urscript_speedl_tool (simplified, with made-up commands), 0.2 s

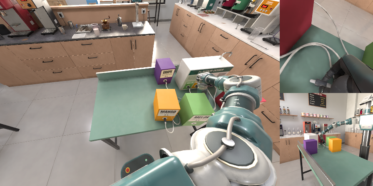R 517 668 444, 20 94 29, 14 26 -95, 2, tips 15 34 124, 16 57 126, 7 44 67, -10 40 59, -21 40 53. Base. Camera 691, 0 80 61, 100 0 0

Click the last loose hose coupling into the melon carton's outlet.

speedl(in_tool([0.011, -0.011, -0.046, 0.17, 0.11, -0.27]), a=5)
rq_move(255)
set_thumb([0.000, 0.000, 0.000])
set_index([0.000, 0.000, 0.000])
set_middle([0.000, 0.000, -0.008])
set_ring([0.002, 0.004, -0.008])
set_little([-0.002, 0.004, -0.005])
set_base([0.000, 0.000, 0.00])
